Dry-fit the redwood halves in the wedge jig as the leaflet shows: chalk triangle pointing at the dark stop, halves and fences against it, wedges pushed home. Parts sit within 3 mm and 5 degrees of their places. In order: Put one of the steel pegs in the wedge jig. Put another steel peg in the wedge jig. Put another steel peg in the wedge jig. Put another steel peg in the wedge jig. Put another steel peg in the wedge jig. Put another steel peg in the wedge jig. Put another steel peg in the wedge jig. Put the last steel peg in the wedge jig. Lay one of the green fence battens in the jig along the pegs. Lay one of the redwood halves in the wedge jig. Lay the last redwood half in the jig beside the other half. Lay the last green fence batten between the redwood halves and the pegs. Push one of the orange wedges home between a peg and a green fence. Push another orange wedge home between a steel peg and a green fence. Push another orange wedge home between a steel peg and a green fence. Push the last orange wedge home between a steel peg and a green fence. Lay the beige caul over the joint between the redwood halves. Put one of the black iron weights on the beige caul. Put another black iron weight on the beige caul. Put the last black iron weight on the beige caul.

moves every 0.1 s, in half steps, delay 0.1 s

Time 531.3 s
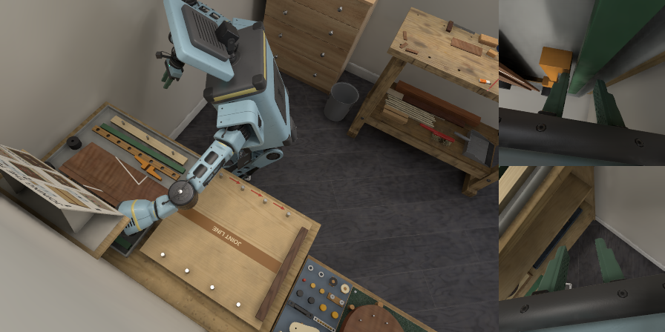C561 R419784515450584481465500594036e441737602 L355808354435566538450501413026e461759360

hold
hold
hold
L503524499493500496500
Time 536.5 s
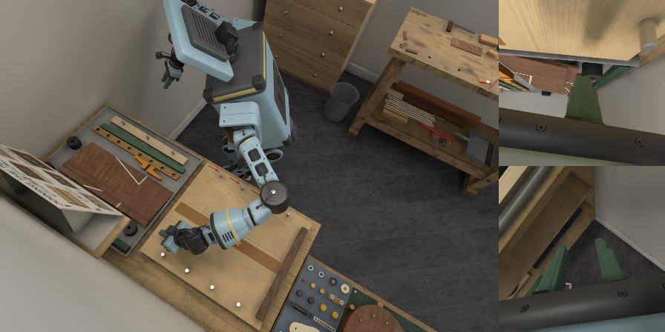C561 R418784515450585481466500594036e441737602 L434794337431567528450484415000e538735350

L394502551492500505500
L390504546492500505500
L390504542492500505500
L388506538492500505500
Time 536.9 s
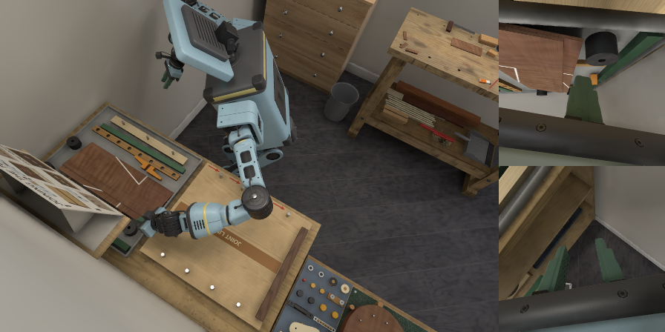C561 R418784515450585481466500594036e441737602 L410795348429566524451478416000e519736345

L389506533492498505500
L387506532492498505500
L386504530492500505500
L391506530492500505500
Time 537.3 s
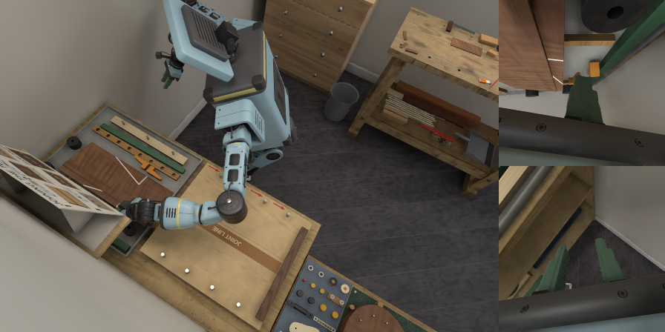C561 R418784515450585481466500594036e441737602 L385796356427565521451472417000e497746344

L409504523492498505500e418530517
L433502516493498503500
L465498506
L490502501
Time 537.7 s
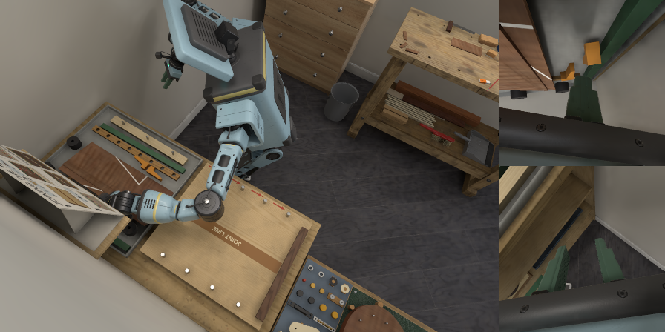C561 R418784515450585481465500594036e441737602 L367797361425564518452467418000e484751347

hold
hold
hold
hold
L483506486
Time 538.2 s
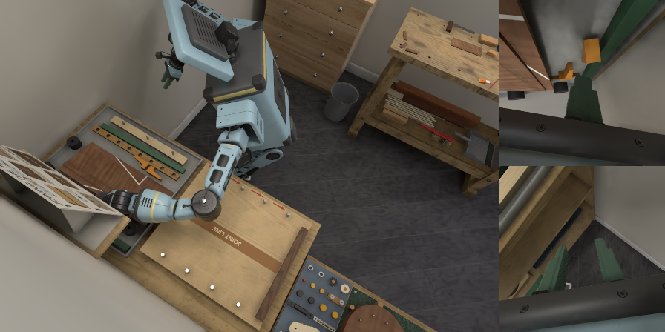C561 R418785515450585481465500594036e441737602 L366797361425564517453467418000e484751347

L463510472
L452512467
L452514467
L464518475
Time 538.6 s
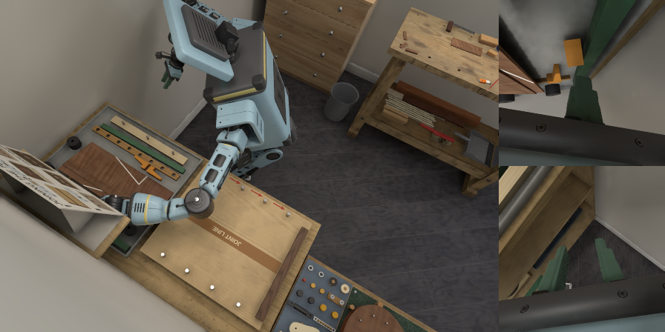C561 R418785515450585481466500594036e441737602 L357800354425564518452467418000e474755351

L477524483
L489528491
L498530499
L505518510
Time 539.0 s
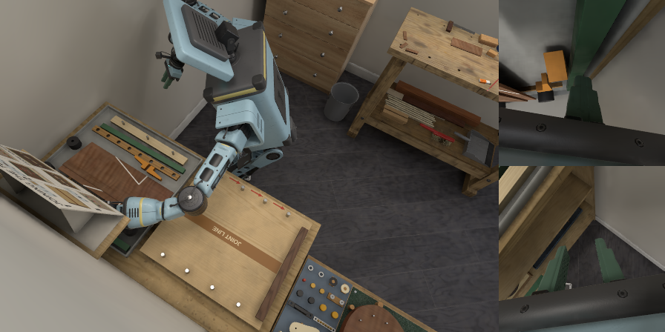C561 R418784515450585481465500594036e441737602 L354806352425564517453467418000e470758354

L509500520
L511492524
L510490525
L510494525
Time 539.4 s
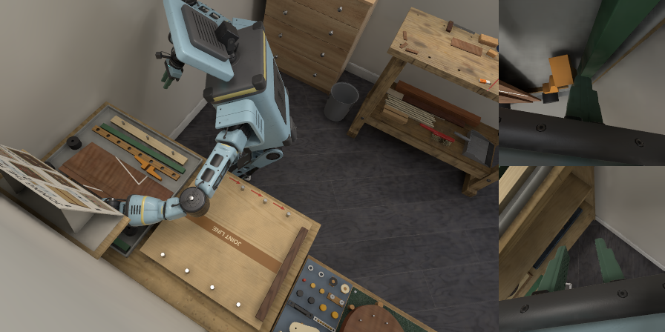C561 R418784515450585481465500594036e441737602 L356805357425564517453467418000e473757352

L512498526
L514492523
L516482520
L521470516
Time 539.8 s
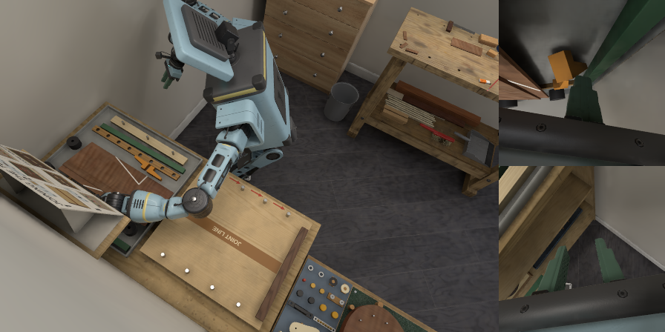C561 R418784515450585481465500594036e441737602 L359803362425564517453467418000e476755351

L523464512
L515474507
hold
hold
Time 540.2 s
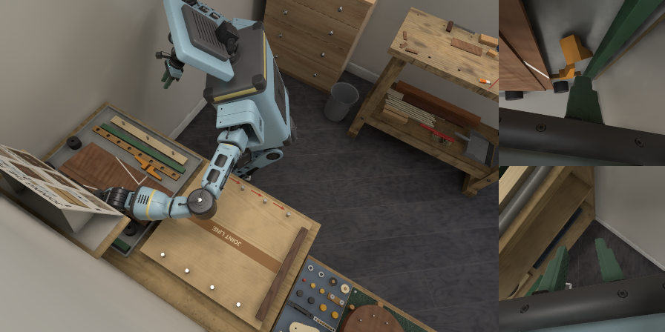C561 R418784515450585481465500594036e441737602 L362798364425564517453467418000e480752349

hold
L489502488484492495500
L477504473466484486500
L467506462454478480500e442494525
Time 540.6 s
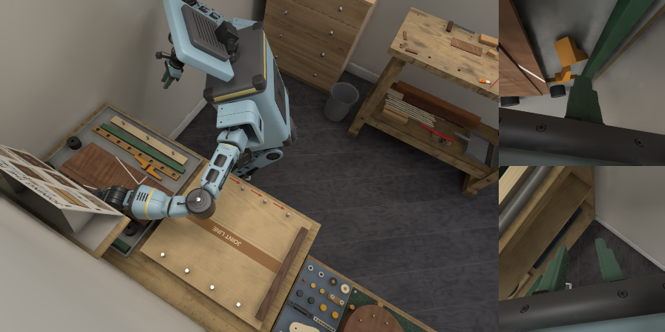C561 R418784515450585481465500594036e441737602 L360798361428569505455459420000e476752351

L466508457449474479500e432494532
L470506462452476482500
L477506469462480485500
L487504483478488490500
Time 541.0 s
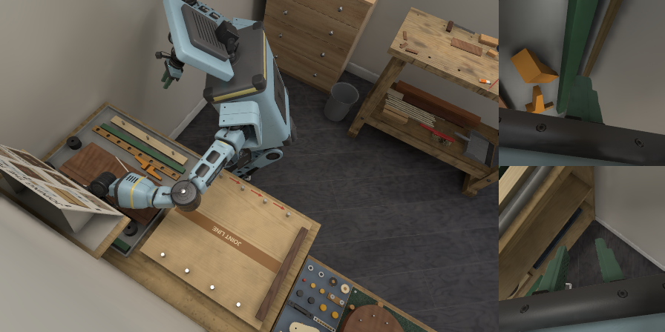C561 R418785515450585481465500594036e441737602 L353800353440574469461440431000e462752358

L496500495492496497500
L501500498
L501502498
L499504497
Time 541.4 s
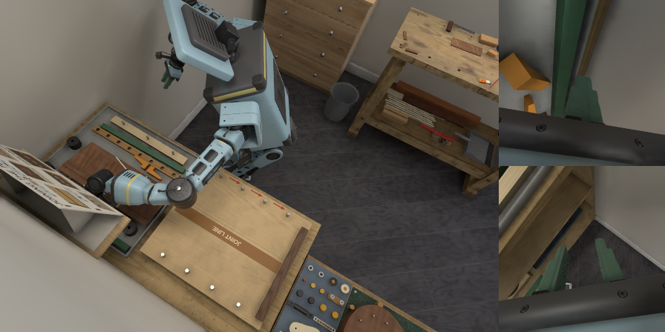C561 R418784515450585481465500594036e441737602 L353800352442574466461438432000e461752359

L491516487
L486530474
L486534474
L489528484
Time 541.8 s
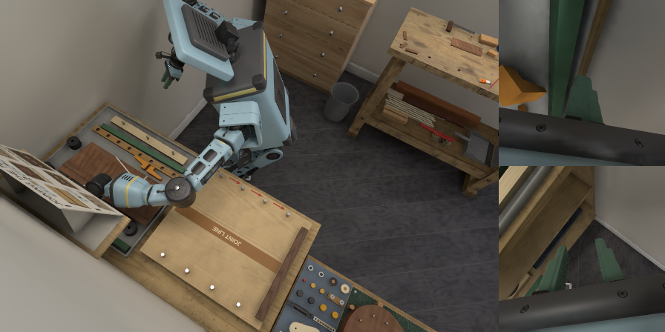C561 R418784515450585481465500594036e441737602 L351805348442574466461438432000e459754360

L495524492
L499520497
L502512504
L505504510
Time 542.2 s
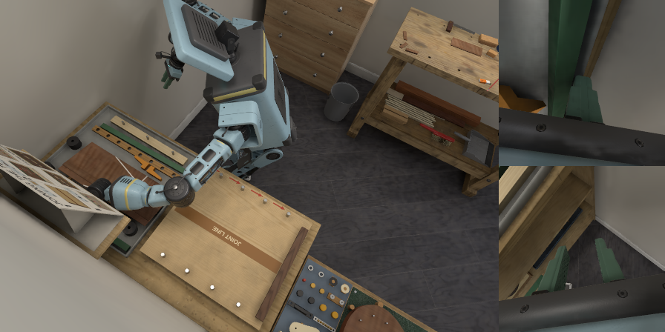C561 R418784515450585481465500594036e441737602 L350809347441573466461438432000e458756361

L508500514
L507498512
L506486506
L504476505503500499500
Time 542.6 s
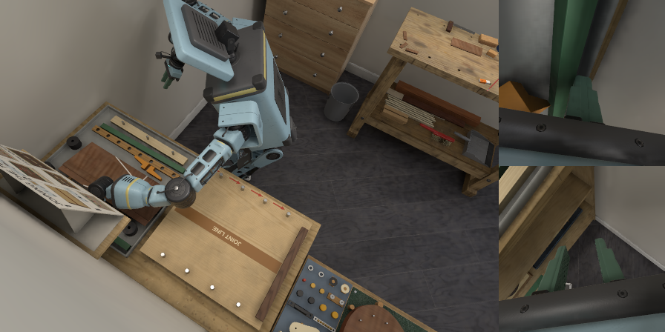C561 R418785515450585481465500594036e441737602 L352808349442574466461438432000e459755360

L511476516517504504500
L519482533531510508500
L527486543541514510500
L533484549548516510537
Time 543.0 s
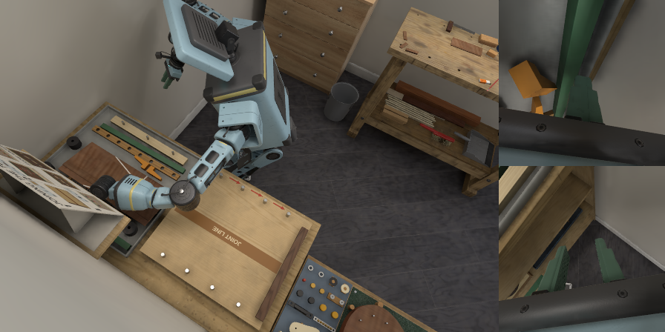C561 R418784515450585481465500594036e441737602 L355804356437576485459451423000e466754355

L533480552550516511500
L533478552548516510500
L529480544544514509500
L522482536537512509500
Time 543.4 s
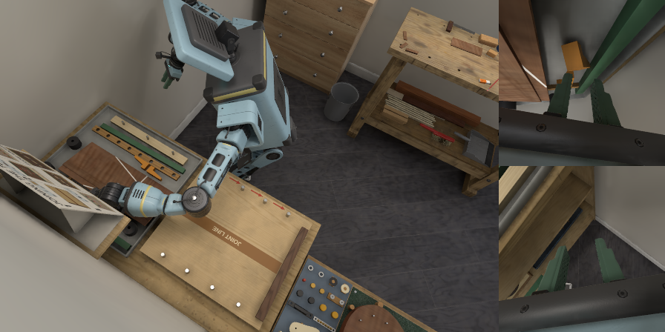C561 R418784515450585481465500594036e442737602 L363799366431570518453477415037e477753350

L512490522520508506500
L505498508506502502500
hold
hold
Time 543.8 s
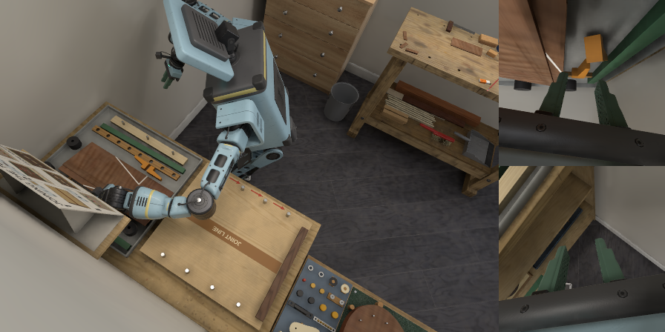C561 R418784515450585481465500594036e441737602 L364798369430567526451483414037e479753349

hold
L500500500
L493502488493502503500
L481504467482502510500
L472508451474502514500
L469508445470502517500
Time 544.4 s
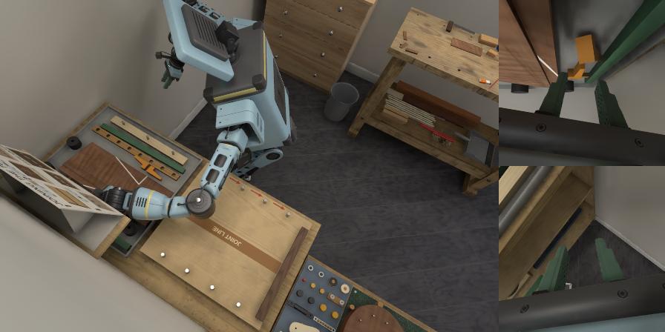C561 R418784515450585481465500594036e441737602 L361799363427565520451470418037e477754350

L470510450474502514500e484504506
L475514458485502509500e483504508
L482518469500500500500
L492524486518500490500
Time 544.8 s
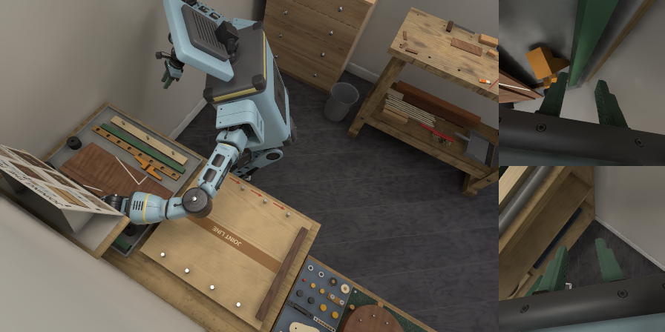C561 R418784515450585481465500594036e441737602 L356802354422562513453457423037e473756352

L499526497527500484500
L502528501530500483500
L501528503525500487500
L501530503514500492500
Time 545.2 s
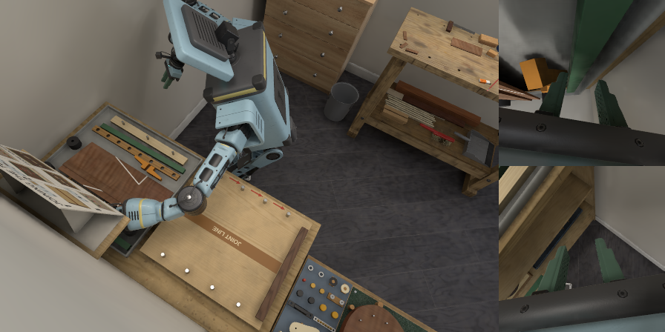C561 R418784515450585481465500594036e441737602 L355808353429566526449479416037e468759356

L500524500505500496489
L498512496
L498502496500500500469
hold
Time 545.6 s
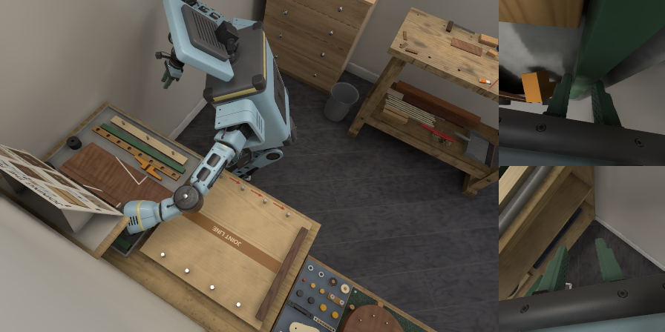C561 R418784515450585481465500594036e441737602 L355812353431566529449484416025e466761357

hold
hold
L500492500493500503500
L499476497486498508500
L499464497478498512500
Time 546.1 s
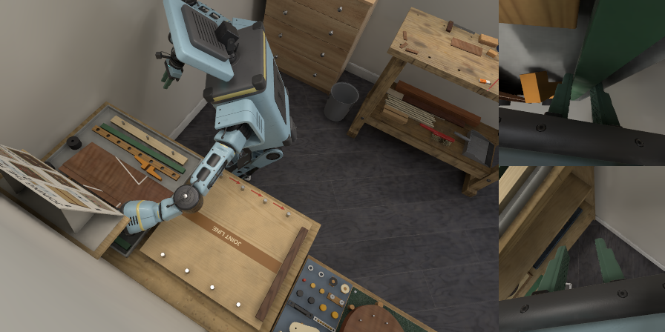C561 R418785515450585481465500594036e441737602 L355811353430567527449480416024e468760356

L500466500473500516500
L501468506473502516500
L505468510477502514500
L517472530492500505500
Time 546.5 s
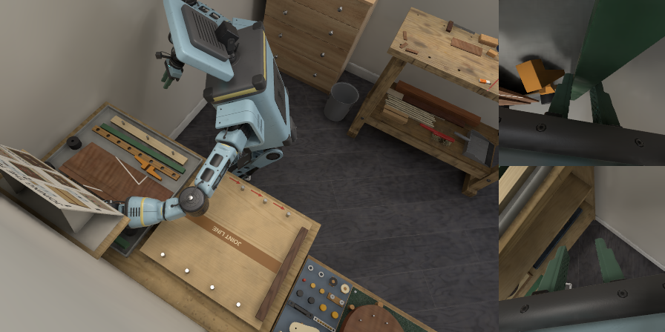C561 R418784515450585481465500594036e441737602 L355803353423562514452459422024e474755352

L533480556513500494500
L544484573527500487500
L549484576531500482500
L563486557528502482500
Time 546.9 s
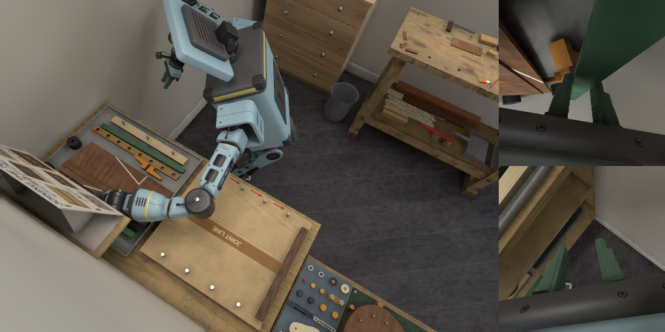C561 R418784515450585481465500594036e441737602 L362799366426564520451470418024e480752349

L588488523522502488500
L607490488514500492500
L614490466508500495500
L615494457505502496500
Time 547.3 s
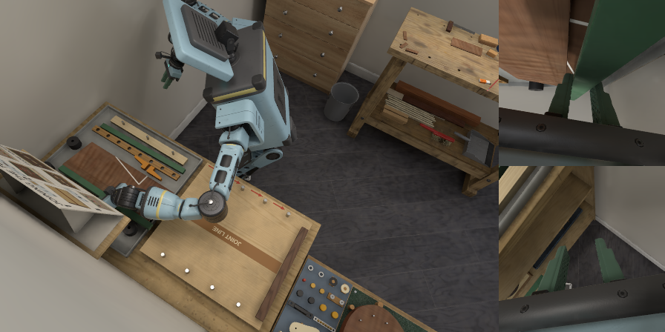C561 R418784515450585481465500594036e441737602 L382796369431567529449485415024e498745344

L613496456504500498500e602456496
L613496453504500498500
L613494449504500498500
L611496445505500496500
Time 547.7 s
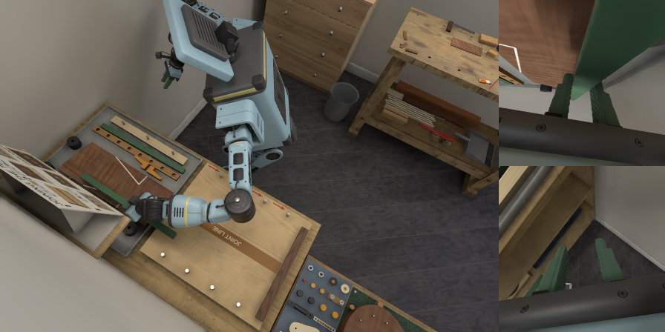C561 R418784515450585481465500594036e441737602 L407795359433567531449488415024e521736345

L607496440
L606498435504500498500e584500525
L603498431504500498500e574510526
L598500428504500498500e560508524
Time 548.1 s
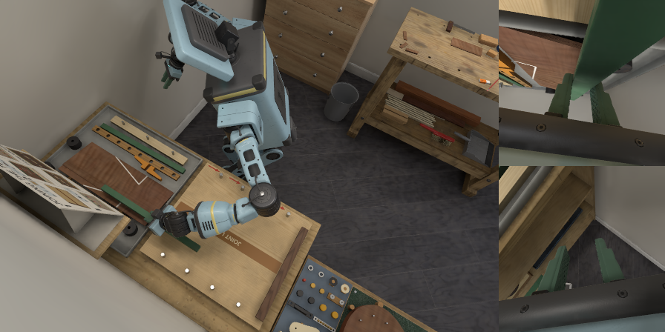C561 R418785515450585481465500594036e441737602 L431794346434567533449492414024e539735350

L595500425504500498500e548508521
L593500422504500498500e537514516
L590502418505498496500
L588504414
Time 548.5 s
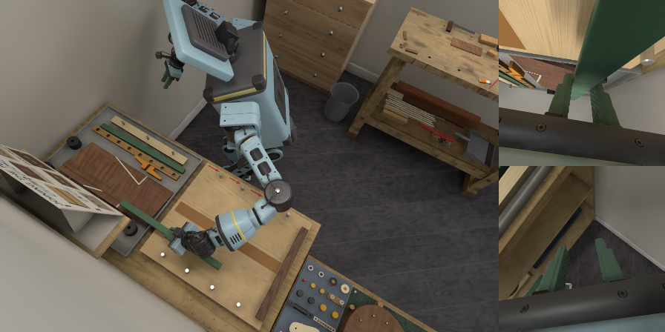C561 R418784515450585481465500594036e442737602 L452794329435567535449495414024e548737354

L584504413504500498500
L584504413504500498500
L581504414502498497500
L573502423502498497500
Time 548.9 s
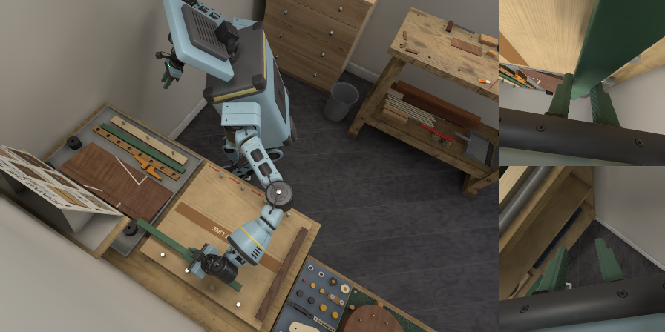C561 R418785515450585481465500594036e442737602 L471794310436567537449499414024e545740353

L558502439
L535502460501500498500
L514502483
L502500497
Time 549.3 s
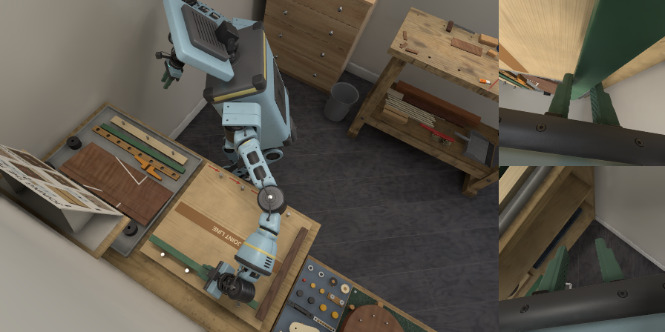C561 R418784515450585481465500594036e442737602 L482795299436567538450501414024e539742350

hold
hold
L501520498
L502540497
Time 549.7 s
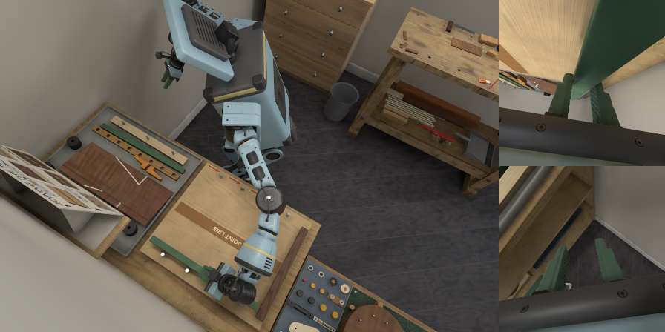C561 R418784515450585481465500594036e441737602 L482795299437568537450501414024e539743350

L500544496
L502540497
L506524490
L509508487
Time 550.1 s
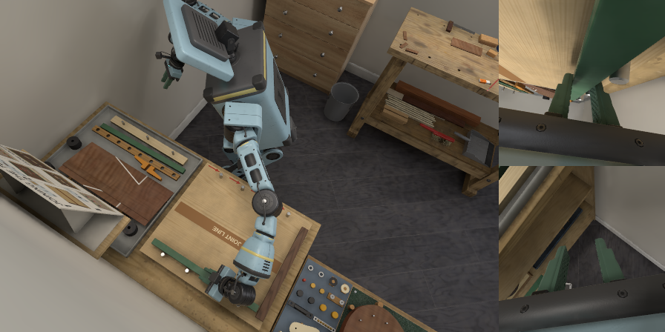C561 R418784515450585481465500594036e441737602 L483805298437567538450501414024e536747349

L505500489
hold
hold
L503500495
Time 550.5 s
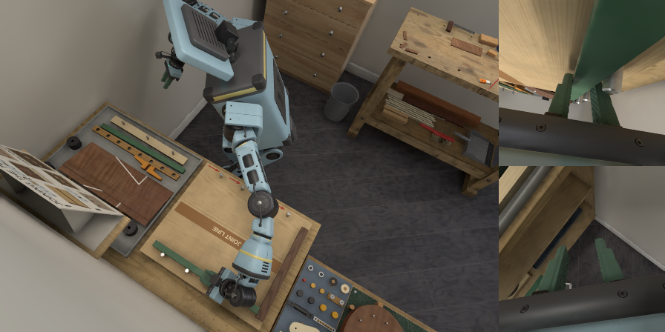C561 R418785515450585481465500594036e441737602 L483805296437567538450502414024e534747348

L503500495498500499512
hold
hold
hold
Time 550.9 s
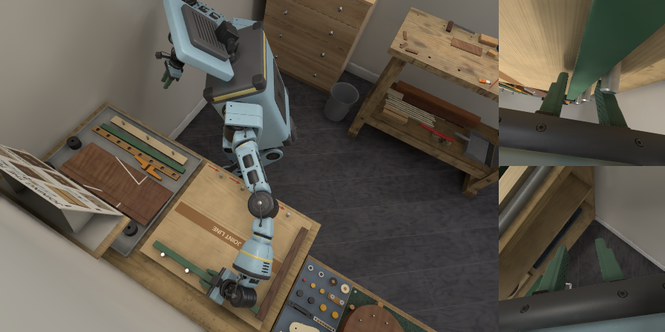C561 R418784515450585481465500594036e441737602 L484805296437568538450501414036e534747348

R497500498498502499487 L499494502
R475498487488512497500 L499468502
R454496475477522495500 L494442506
R439496469471530493500 L471450527500498500500e540472516
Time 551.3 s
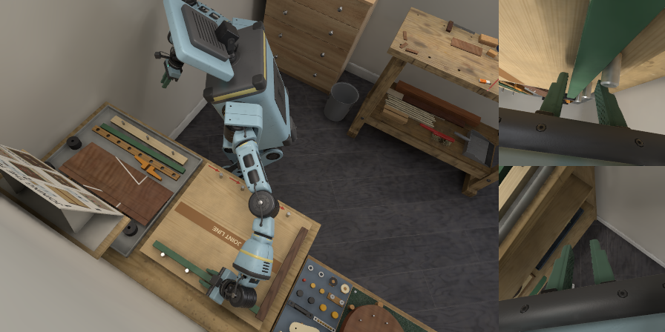C561 R415784513450584479472507596023e441739601 L483800296437568538450501414036e536744349

R433494464469534492500 L447468549497496501500e553474522
R426494460465536492500 L431480563497496501464e547476523
R418494457462538492500 L421488575498496499500e534478517
R412496456459542490500 L412492582498496499500
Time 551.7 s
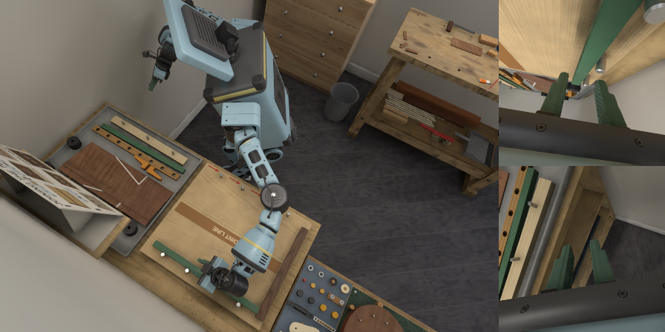C561 R399783505449581472498532595023e437744596 L471794307437569535452500412021e546738353

R410496455458544492500 L411490583497496501500
R412502456458544492500 L411492583498494499500
R410502455458542492500 L411492583500494500500
R410504455458542492500 L410492585499496502500
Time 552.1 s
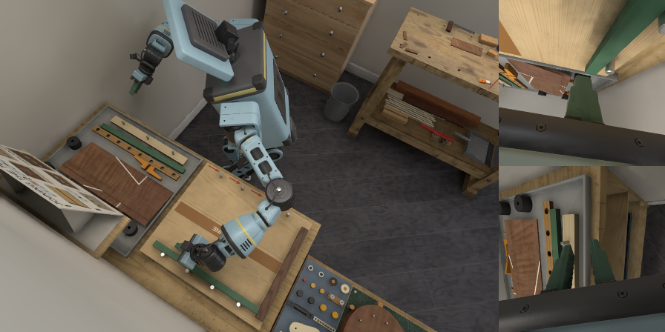C561 R380783495444575464530558575023e432752586 L452792326436570531455499410000e546733353

R413506454458542492500 L411492583497496501500
R421506459462538492500 L411494583498496499500
R435504468469532492500 L411494583498496499500e450484482
R456502479481522497500 L412492582498494499500
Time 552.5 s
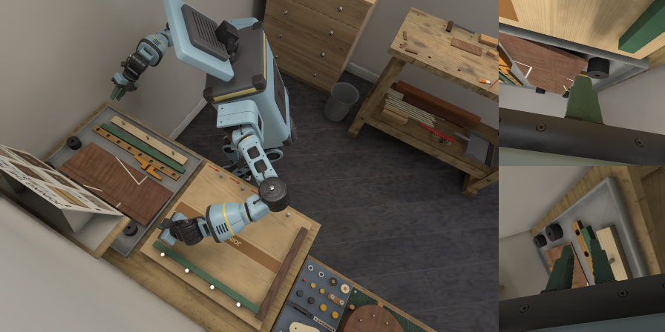C561 R360784485438568461555573540023e429759574 L429790347435571527458497409000e536728350

L412492582497494501500
R498498499497502501500 L411494583497494501500
L413494584498494499500e419512482
L422494574
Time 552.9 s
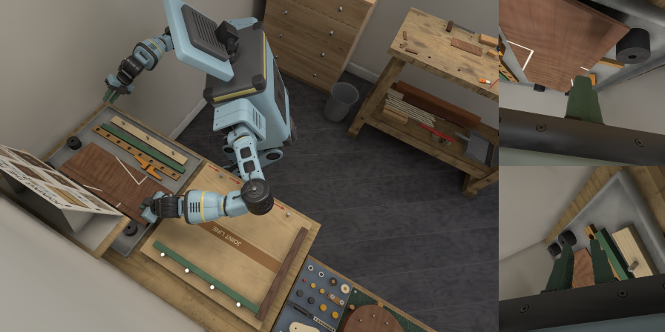C561 R358784484436567461557575535023e429760572 L412789363435572524462496408000e519727346

L440496554500496500500
L453496541498496499500
L456496539497496501500
L447498549
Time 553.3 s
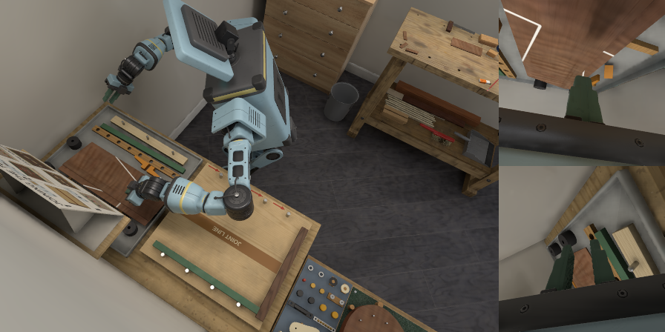C561 R358784484436566461557575535023e429760572 L399788375435573521464495407000e507736344

L428498568498496499500
L415498578498494499500
L411496583498494499500
L411496583498494499500e379576549
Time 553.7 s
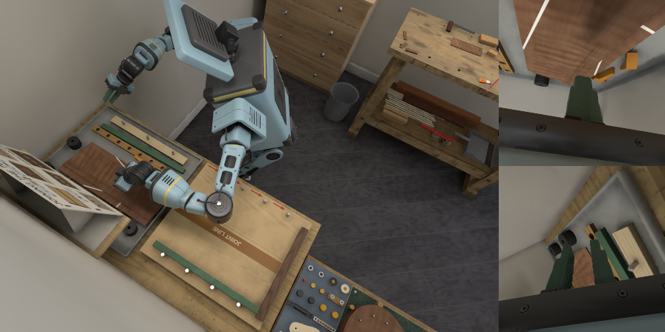C561 R358784484436567461557575535023e429760572 L383788390434573518467494406000e485756348

R500500500 L410496585497494498500e379554560
L413498584496496500500e384542571
L413498584497496501500e394532577
L413500584498494499500
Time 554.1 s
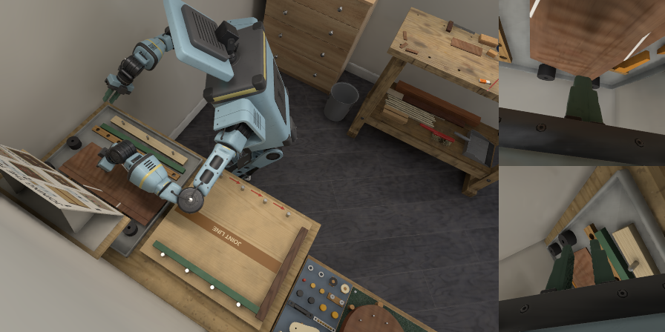C561 R358784484436567461557575535023e429760572 L363788408435574514471493405000e459766363

L412498586
R500500500 L413500584497496501500
L411498583496494500500
L414498583
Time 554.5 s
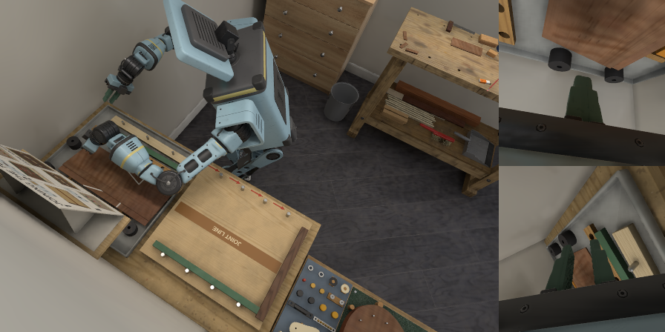C561 R358784484436567461557575535023e429760572 L344787427435575510474491404000e440766385

L414500583498496499500
L422500574497496501500
L438500560497496501500
L460500536
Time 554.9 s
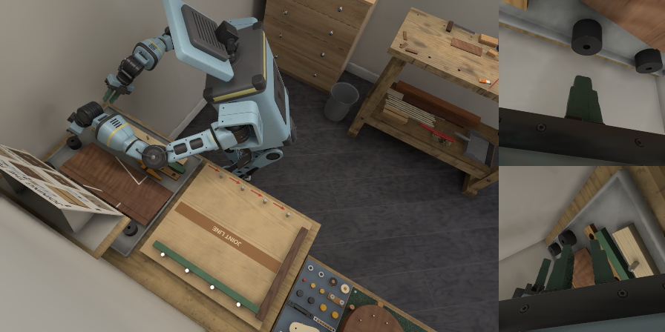C561 R358784484436566461557575535023e429760572 L326787444436576507477489403000e428759409

L483500513
L496502500
L499502497
hold
